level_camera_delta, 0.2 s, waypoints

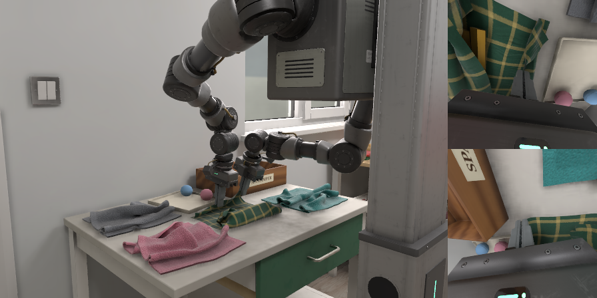R 69 370 1358, -22 94 24, 65 33 -69, 2. L -17 372 1223, -9 99 10, -68 -13 72, 2. Base. Camera 410, 0 15 99, 100 0 0

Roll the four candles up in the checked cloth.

R505477495492500493498 L496478505496500496501 B500500500
